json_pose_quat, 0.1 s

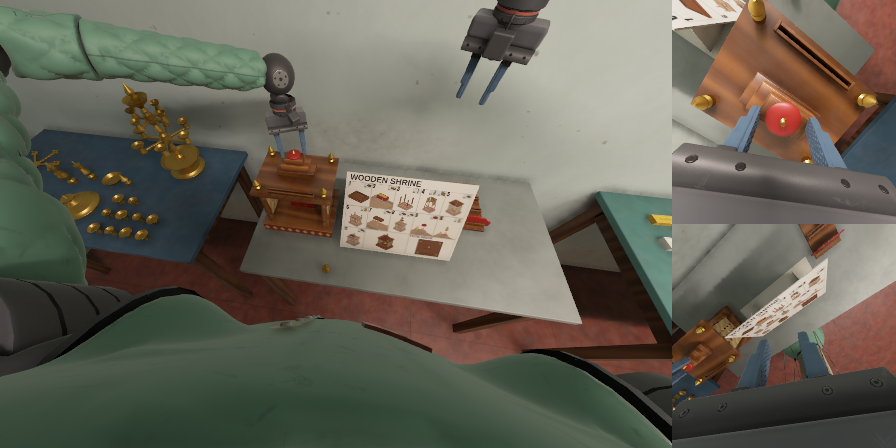R 639 -195 1330, 0 0 -100, -38 -92 0, 36. L 666 234 1097, -18 -8 -98, -39 92 0, 58. Base. Head 9 59. Camera 132 11 1589, 51 8 -86, 16 -99 0
{"right": {"position": [0.639, -0.195, 1.330], "rotation": [0.001, -0.981, 0.196, 0.000], "gripper": 0.036}, "left": {"position": [0.666, 0.234, 1.097], "rotation": [0.099, 0.199, -0.975, 0.021], "gripper": 0.058}, "base": [0.000, 0.000, 0.000], "head": [0.157, 1.023]}

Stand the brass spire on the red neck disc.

{"left": {"position": [0.660, 0.231, 1.119], "rotation": [0.095, 0.182, -0.978, 0.019]}}
